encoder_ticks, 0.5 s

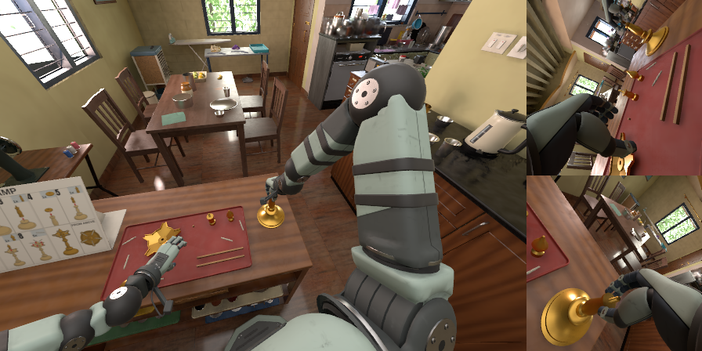R joints 141 20 4 125 15 23 -7, 484 -261 999, 0 0 -100, 99 -14 0, 20, tips 13 22 104, 21 55 105, 5 56 106, -9 36 47. L joints 100 51 35 130 -22 38 -111, 448 112 950, 40 -10 -91, -64 69 -36, 52, tips 13 -7 105, 18 -72 105, 3 -72 105, -10 -72 102. Torso joints 814. Base. Head -27 46. Camera 127 -36 1548, 62 -32 -72, -46 -89 0
3647,2275,2098,3469,2213,2310,1973,20,13,22,104,21,55,105,5,56,106,-9,36,47,3181,2627,2444,3529,1801,2485,782,52,13,-7,105,18,-72,105,3,-72,105,-10,-72,102,814,0,0,2048,1736,2569

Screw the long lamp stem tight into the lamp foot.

3556,2051,2239,3337,2597,1992,2762,6,14,38,99,19,46,103,4,46,102,-9,35,47,3181,2628,2444,3532,1799,2487,779,52,13,-7,105,18,-72,105,3,-72,105,-10,-73,102,814,0,0,2048,1736,2569
